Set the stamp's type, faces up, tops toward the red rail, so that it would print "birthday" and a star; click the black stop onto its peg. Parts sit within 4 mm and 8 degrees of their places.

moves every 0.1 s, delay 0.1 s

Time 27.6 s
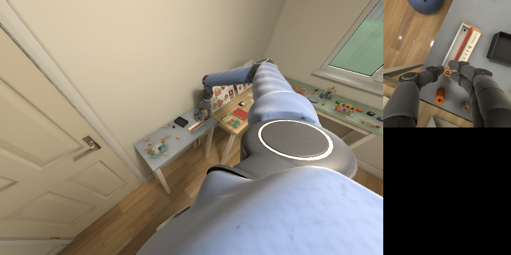C549 R526714464488597477410499544011t500481677i515512677m485518679e587574402 E457549

R500500498
hold
hold
R500505499
R500512499
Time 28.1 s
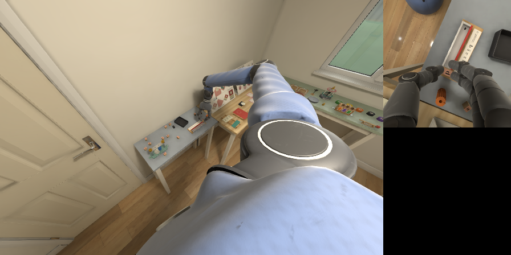C549 R527716464488597478410499544011t500481677i515512677m485518679e587575402 E457549

R501512498
R501507498
R500504498
R499501499
R499500499
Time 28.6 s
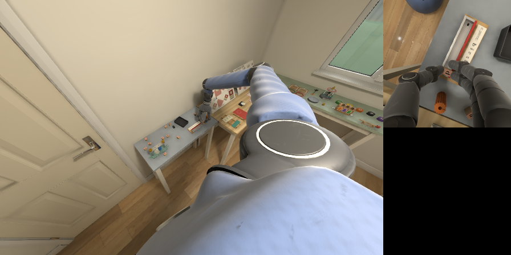C549 R527721464488597477410499544011t500482676i515512677m485518679e585577402 E457549

R499500499
R500501498503500502500
R502502497506500505500
R504502497506500506500
R504501497505500505500
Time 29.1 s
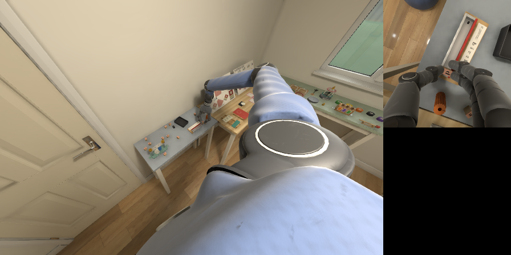C549 R527722464484597483410493544011t500482677i515512677m485518679e590577400 E457549

R503500498504501504500
R502500498503501503500
hold
hold
hold
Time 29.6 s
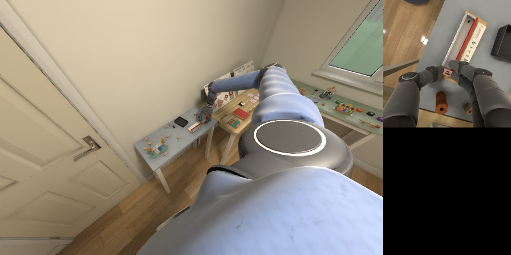C549 R528722464479597488411486544011t500482677i515512677m485518679e597577397 E457549

R501497498
R501494498
R500490499
R499487499499500499500
R497484499494499495500e474499512
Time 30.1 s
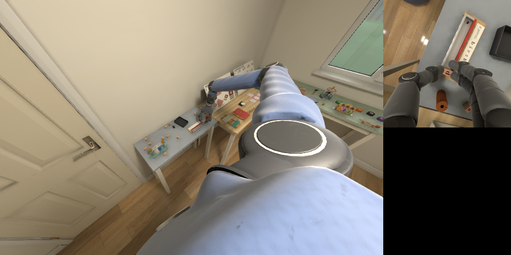C549 R528719464479597487411487544011t500481677i515512677m485518679e598575397 E457549

R495484499490500491500e455501520
R494488500492500492500e461503514
hold
hold
hold
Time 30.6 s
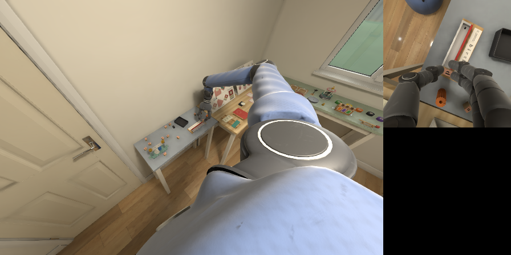C550 R527715464488597477410499544011t500481677i515511676m485518679e588574401 E457549

hold
hold
R499503498504499503500
R500508497508498506500
R502508496506498504500
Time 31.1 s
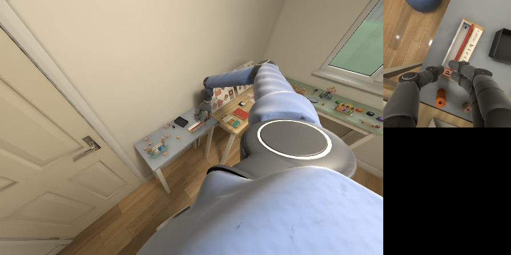C549 R527718463485597483410494542011t500481677i515511676m485518679e592574400 E457549

R502506497503499502500
R498504499
R499502499
R499501499
R499500499
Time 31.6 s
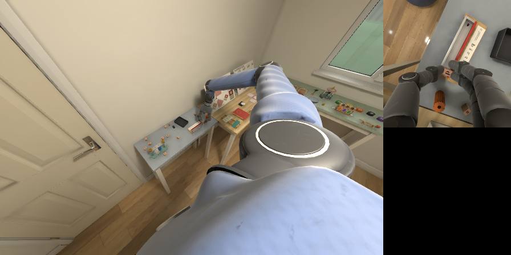C549 R527720464484597485409491541011t500481677i515511676m485518679e593576399 E457549

R500501498503500503500
R502502497506500505500
R504502497506500506500
R503501497505500505500
R503500498504500504500
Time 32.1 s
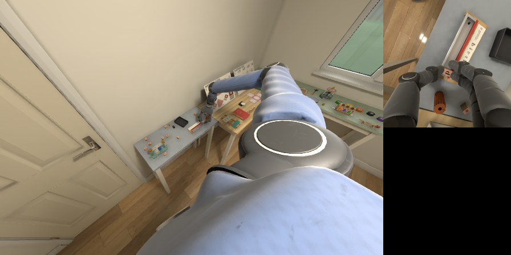C549 R527722463477597491410483540011t500481677i515511676m485518679e599575396 E457549

R502499499503500503500
hold
hold
hold
Rt500502499m500496498
Rt500499500m500499500
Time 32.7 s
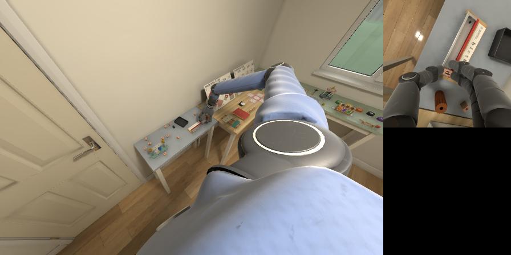C549 R528722464474596495411478540011t500482677i515511676m485518679e603575394 E457549

Rt500498500i500502500m500501500
Rt500497500i500503500m500503500
Rt500496500i500505500m500504500
Rt500493500i500509500m500506499
Ri500509501m500504499
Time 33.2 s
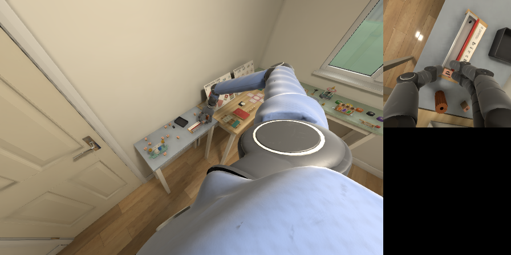C549 R528723464474596495411478540018t500478676i515515676m485522679e603575394 E457549

Rt500497500m500502499
Ri500504501
Rt500501500
R499493498t500497500i500506501m500504500
R496483498500499499500
R489476497500494499500
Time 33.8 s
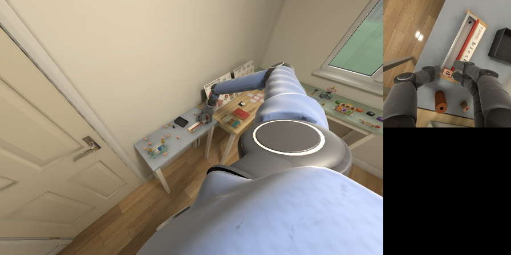C549 R528721463474597495411478540030t500473677i515525678m485526678e604573394 E457549

R478473496501487498500t500498500
R469478495501483498500
R466487495500482497500e467499515
R466494495501482497500
R465496495501481497500
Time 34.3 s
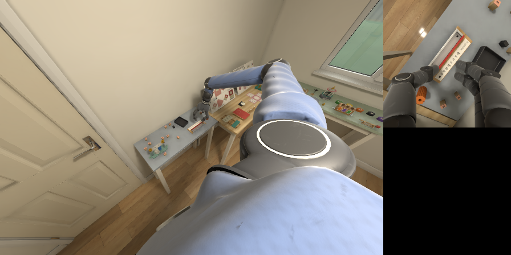C549 R514711462480597490403481514036t500470677i515528678m485528678e593571400 E457549

R466498494501481497500
R466498495502482498500
R467499494502482498500
R466498494502482498500
R466498494502482498500
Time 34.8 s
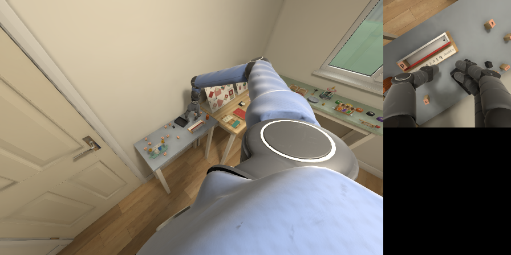C549 R495711459488598487403485478036t500470677i515528678m485528678e575573406 E457549

R467498494503481498500e462500509
R467498494503481499500e462499509
R466498494502482499500e463501506
R467498493502482499500e463501505
R467498493503482499500
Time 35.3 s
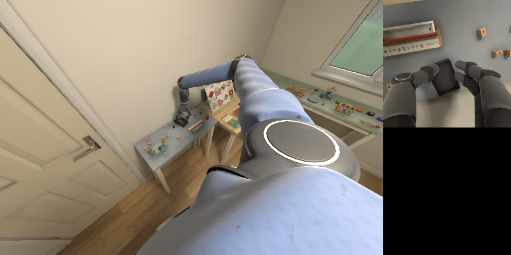C549 R477710457495599489417489445036t500470677i515528678m485528678e557571410 E457549

R467498494503482500500
R467499494503482500500
R467498495503482500500
R467498494503482500500
R467499493503482501500
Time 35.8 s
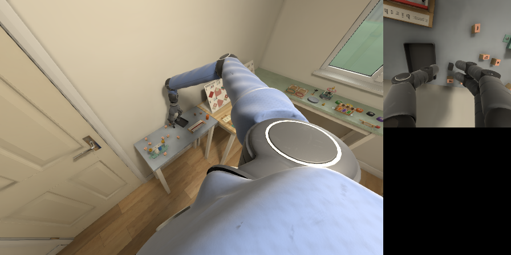C549 R461711455498600492438493422036t500470677i515528678m485528678e544571411 E457549

R468500493503482501500e466499500
R470502494503483501500
R471505495503484501500
R479510495502488501500
R487512497501493501500
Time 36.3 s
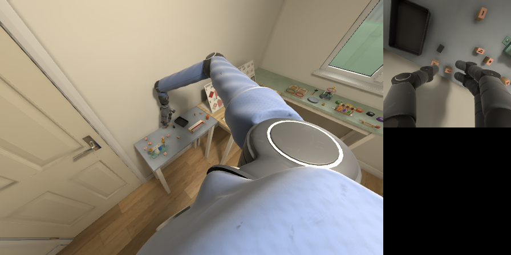C549 R443713453499600497470497405036t500470677i515528678m485528678e526571411 E457549

R493509498501496501500
R498503498
R500499498
hold
hold
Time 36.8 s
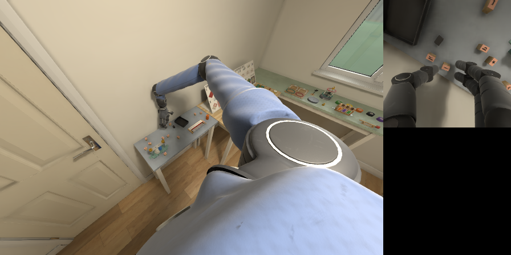C549 R440717452498600498475497403036t500470677i515528678m485528678e524573410 E457549

R499504499t500501500i500499500m500499500
R499511500
R499513500t500503499i500497499m500497499
R500511500500501500500t500503500i500497500m500497500
R500508500i500498500m500498500
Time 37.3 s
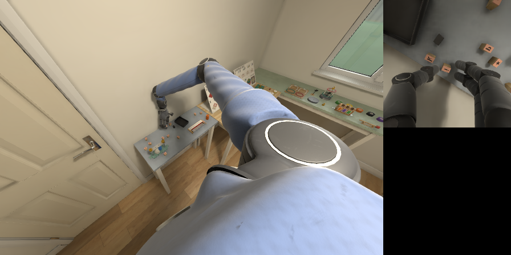C549 R440722453498600497475497403033t500471676i515526678m485527678e521576410 E457549

R501506498t500503499i500498499m500498499
R501504498t500501500i500499500m500499500
Rt500503499i500497499m500497499
Rt500501501i500499501m500499501
Rt500501500i500499500m500499500
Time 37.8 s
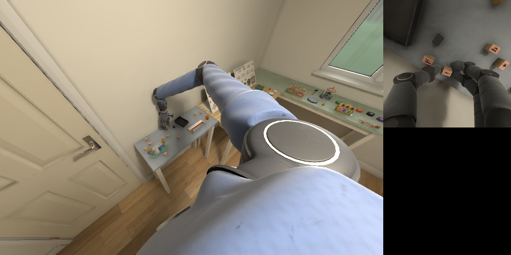C549 R440725453498600497474497403026t500475676i515523677m485524677e521578409 E457549

Rt500501501i500498501m500498501
Rt500504500i500496500m500496500
Ri500496500m500496500
Rt500505500i500495500m500495500
Rt500504500i500495500m500495500
Rt500504500i500495500m500495500
Rt500501499i500499499m500499499
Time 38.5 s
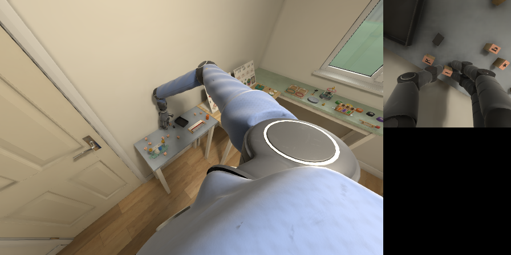C549 R440725453498600497474497403016t500480677i515517678m485519678e521578409 E457549

R500499498t500504498i500499499m500497498
hold
Rt500505499i500498500m500495499
hold
hold
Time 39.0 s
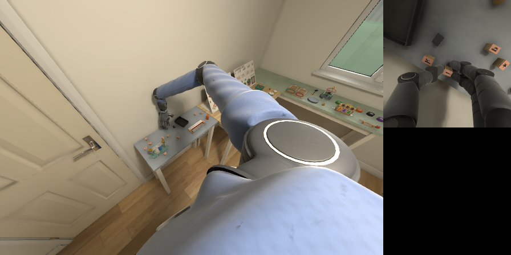C549 R440725453498600497474497403013t500482676i515515677m485519678e521578409 E457549

hold
Rm500494498
R500497499
R503488499500501500500
R507478499501504500500
R516471500501509499500
R525469500500514499500e524485505
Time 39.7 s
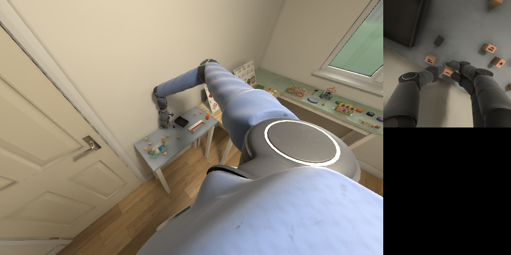C549 R442719453498600498469498405012t500482676i515514677m485519678e528574411 E457549

R530473502500518499500
R531481502500519499500
R531488502500518499500
R531494501500518499500
R530497501500519499500
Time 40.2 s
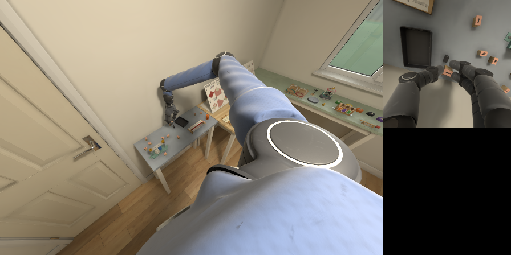C549 R457709455499600499443499418012t500482676i515514677m485519678e542569412 E457549

R531498501500518498500
R532498502500518498500
R532498502500518499500
R532499501500518499500e521501497
R531498501500518499500
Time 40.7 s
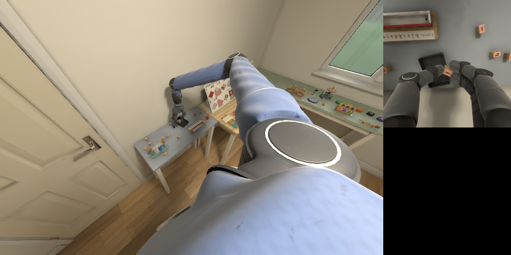C549 R476709456501600500416501446012t500482676i515514677m485519678e560570410 E457549

R530497502500519498500
R530498502500519498500
R531498502500518499500
R532499501500518499500
R532498502500518499500
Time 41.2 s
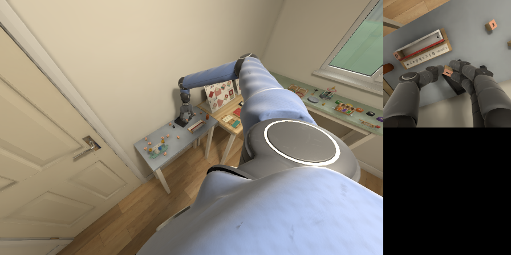C549 R493709458503600499402503480012t500482676i515514677m485519678e573570407 E457549

R531498502500518499500
R531498502500519498500e514500496
R531498502500519498500e515499495
R531498502499518499500e516501494
R532500501499518499500e517502493
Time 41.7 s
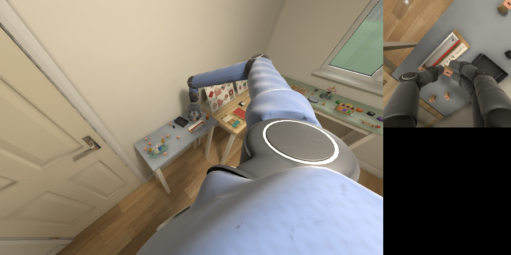C549 R508709459504600497401505512012t500482676i515514677m485519678e581569405 E457549

R528504501500516499500e512504495
R524508501500514499500e506506497
R517511500500510500500
R510511499500506500500
R505506499
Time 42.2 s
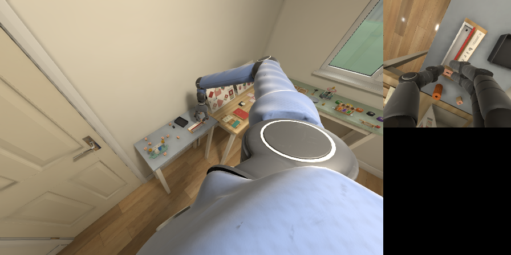C549 R523714460504600495408506540012t500482676i515514677m485519678e589572402 E457549

hold
hold
hold
hold
R500505500
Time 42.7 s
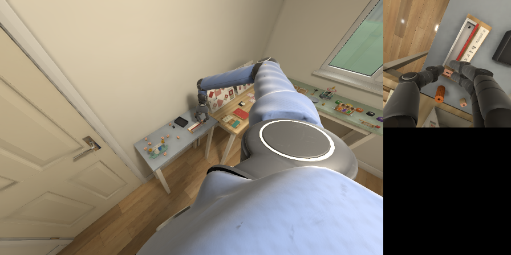C549 R524715461504600495409506541012t500482676i515514677m485519678e589572401 E457549

R501511501499500501500
R501511500
R500507500
R499504498
R500502498
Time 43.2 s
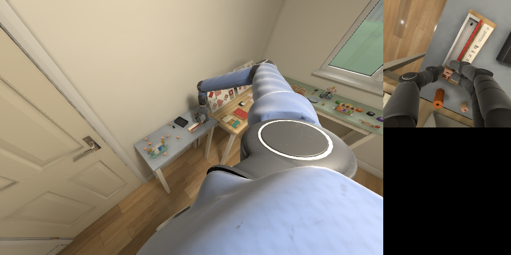C549 R524721461503600494409505541012t500482676i515514677m485519678e587575402 E457549

R500500499
R499499500501500501500
R500500499503500503500
R502501498506500505500
R502502497506500505500
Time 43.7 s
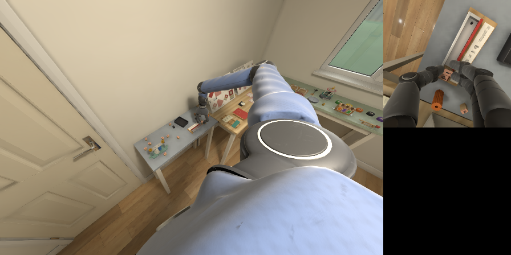C549 R524722461501600497409502541012t500482676i515514677m485519678e591575400 E457549

R503501497505500505500
R502501498504500504500
R502501499503500502500
R501501499501500501500
hold
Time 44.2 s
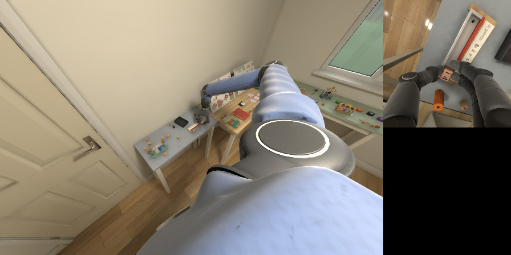C549 R525723462494600505409493541012t500482676i515514677m485519678e597574398 E457549

hold
Rt500502500m500498500
Rt500499500m500499500
Rt500498500i500502500m500502500
Rt500497500i500503500m500503500
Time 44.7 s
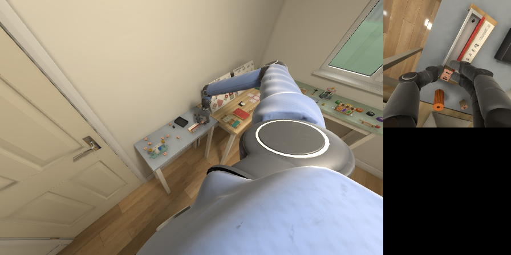C549 R525723462494600505409492541013t500481677i515514677m485519678e597574398 E457549

Rt500496500i500505500m500505500
Rt500495500i500508501m500507501
Rt500495500m500508501
Rt500497500i500505501m500508502
R500499498t500499500i500505501m500501501
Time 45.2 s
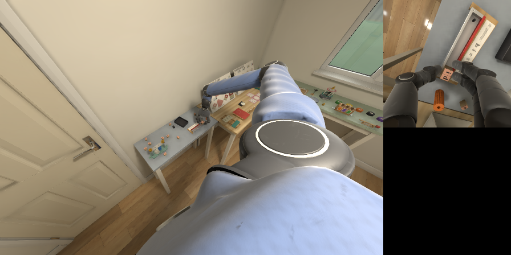C549 R525723462494600505409492541026t500475677i515520677m485525678e597574398 E457549

Ri500506501m500498500
R499494498t500496500i500511501m500501500
R496484497i500513501
R488475495499501502500i500509501
R477471491497503503500i500501500
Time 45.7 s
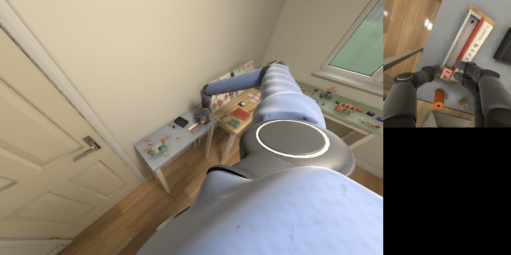C549 R524719461493600504409492541036t500471677i515530678m485527679e599572397 E457549

R465475487495505504500i500497500e490496505
R456485484494505506500e483501508
R453493483493505507500e479507509
R452497482493506507500e477510509
R452499482494506507500
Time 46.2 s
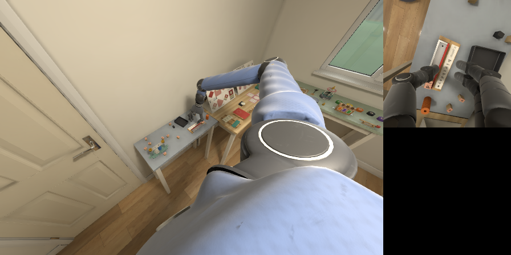C549 R505710454484599497414488549036t500470677i515529678m485528679e594571400 E457549

R453499481494506507500
R452498481494506507500
R452498482495505508500
R452499482495505508500e483512503
R452499482495506508500e481512504
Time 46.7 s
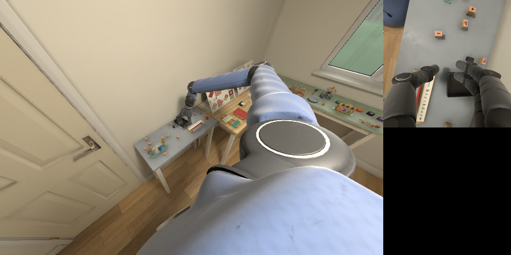C549 R475711444469594488422483561036t500470677i515529678m485528679e583578403 E457549

R453499481495506508500e484514502
R453499481495506509500e485517501
R452499482495506509500e483517501
R453499482495505508500e481517501
R452499481496505509500e483518500
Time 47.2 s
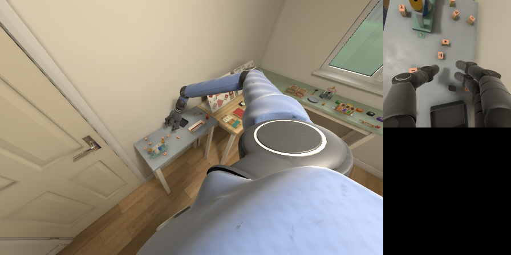C549 R450711435456588483432479570036t500470677i515529678m485528679e575584404 E457549

R452499482496506509500
R453499481496506509500
R452499481496506509500
R453500481496506509500e481521497
R453500481497506509500
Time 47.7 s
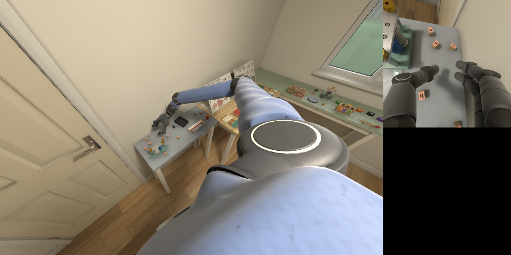C549 R420711425440577481444476579036t500470677i515529678m485528679e563596403 E457549

R456502483498505509500
R462506485498505508500
R472509489498504506500
R485512494
R494510497500501502500
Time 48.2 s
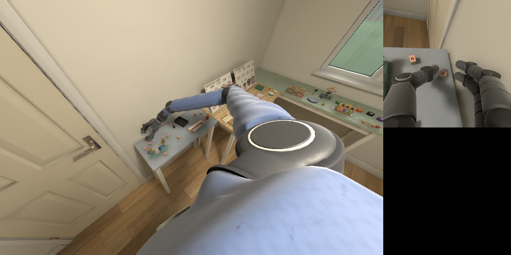C549 R400714418429568482454474585036t500470677i515529678m485528679e555607401 E457549

R499504498
hold
hold
hold
R496496491t500496500i500504500m500504500e496498501
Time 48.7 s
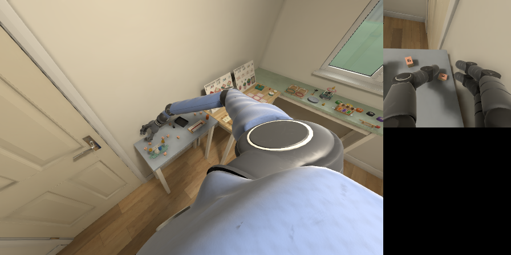C549 R399716417428567483455473585036t500470677i515529678m485528679e555609400 E457549

R492493482
R487492472
R485493465
R487494469
R492496480
